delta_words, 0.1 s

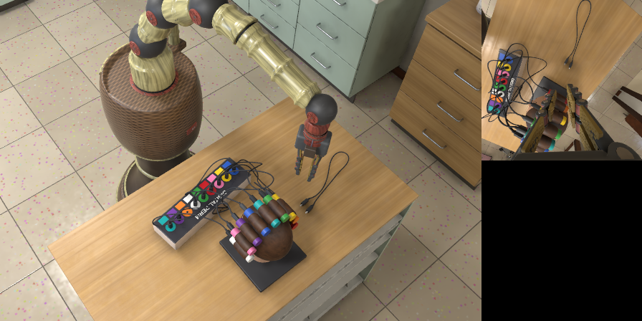R 225 1297 833, -3 100 -4, 96 2 -29, 24. Base. Camera 2437, 2 83 56, 100 -2 0

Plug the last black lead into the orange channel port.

R right 37 down 56 away 19 tipnear 1 cw 9 B500500500
